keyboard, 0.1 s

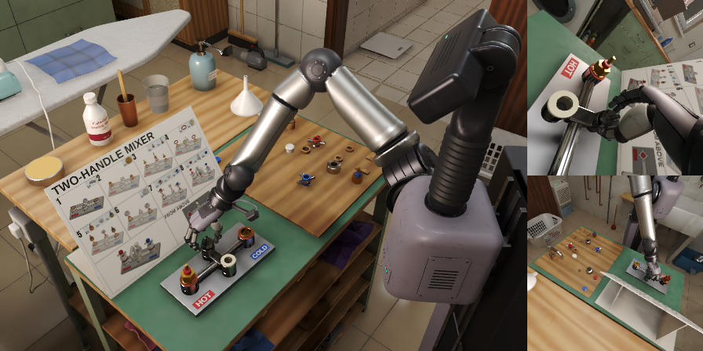R -145 930 789, 0 100 0, -91 0 -41, 34, tips 13 16 104, 20 62 105, 5 63 106, -8 34 55. Base. Camera 1000, -1 67 74, 100 1 0

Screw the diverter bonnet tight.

> f1 q12
